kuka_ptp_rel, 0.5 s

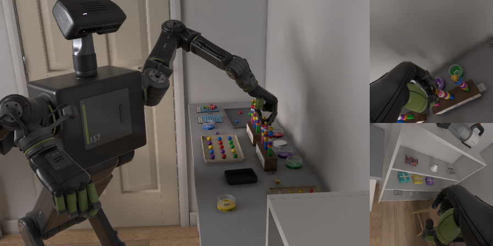R joints 80 80 -55 132 81 -82 43, 388 -285 239, 0 1 -100, 99 16 1, 13, tips 17 27 106, 18 67 107, 7 44 74, -10 40 66, -21 39 60. L joints 50 131 -68 126 69 -47 65, 244 573 160, -1 0 -100, -66 -75 1, 3, tips 14 -36 123, 24 -58 125, 6 -50 123, -10 -40 64, -21 -40 58. Torso joints 373. Base. Camera 1013 -620 660, -66 67 -34, 72 69 -4

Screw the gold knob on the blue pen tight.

R: PTP_REL {A1 -0.11, A2 0.07, A3 -0.07, A4 0.09, A5 -0.12, A6 0.14, A7 0.05}
R: GRIP(13.1)
L: PTP_REL {A1 13.92, A2 -1.04, A3 -8.51, A4 -10.87, A5 34.71, A6 4.57, A7 -67.76}
L: GRIP(0.0)
L: SET_thumb({thumb_x 1.4, thumb_y -0.3, thumb_z 0.8})
L: SET_index({index_x -1.3, index_y 2.6, index_z -1.0})
L: SET_middle({middle_x 0.1, middle_y -0.5, middle_z 0.9})
L: SET_ring({ring_x 0.1, ring_y 0.0, ring_z -4.3})
L: SET_little({little_x -0.4, little_y -0.6, little_z -2.8})
SET_torso({t1 0.9})
